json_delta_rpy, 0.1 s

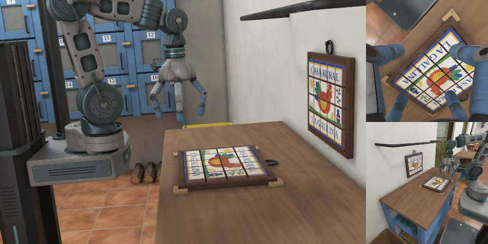R 353 -63 990, 0 0 -100, 100 0 0, 100, tips 0 -60 157, 59 0 158, 0 60 157, -59 0 157. Base. Camera 347 -1222 1224, 1 97 -22, 100 -3 -8

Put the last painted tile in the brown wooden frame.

{"done": true}
